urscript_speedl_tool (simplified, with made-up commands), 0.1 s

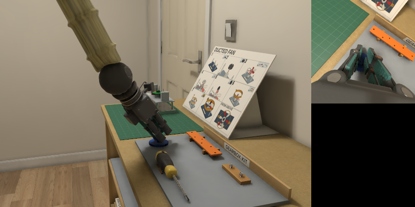R 12 316 865, 51 78 37, 59 0 -81, 17. Base. Camera 360, 0 25 97, 100 1 0

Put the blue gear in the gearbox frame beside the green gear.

speedl(in_tool([0.036, -0.002, -0.048, 0.00, 0.00, 0.00]), a=5)
rq_move(231)
set_base([0.000, 0.000, 0.00])
